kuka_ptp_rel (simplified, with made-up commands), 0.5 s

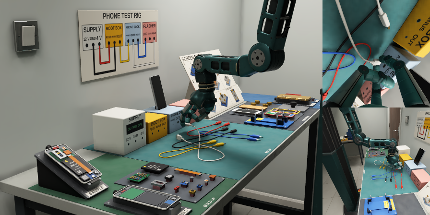R joints 13 5 84 -2 -95 -14, 466 -69 42, 56 1 -83, 83 3 56, 25, tips 0 30 107, 14 8 156, -14 8 156. Torso joints 819. Base. Camera -381 1265 454, 57 -79 -22, -81 -59 -1

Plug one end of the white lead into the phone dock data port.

PTP_REL {A1 -0.11, A2 1.27, A3 -2.59, A4 0.04, A5 1.30, A6 0.16}
GRIP(9.9)
